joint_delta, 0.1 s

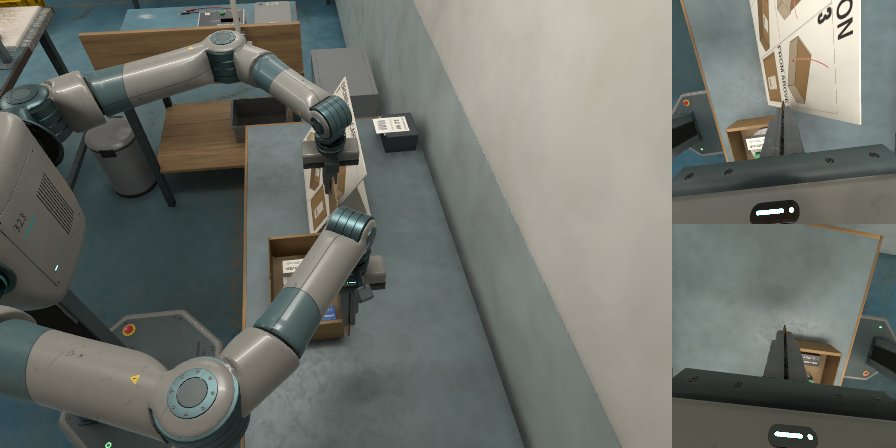R joints 95 27 -95 82 -90 95 -35, 692 -185 217, 0 -14 -99, -100 0 0, 3. L joints 92 27 -90 82 -93 97 -36, 693 181 216, 0 13 -99, 100 -1 0, 2. Torso joints 720. Base. Camera 614 -568 1050, 8 60 -80, 99 -12 1

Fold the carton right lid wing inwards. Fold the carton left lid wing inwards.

R500500500499501501510502 L500499500500501501506499 B500500500
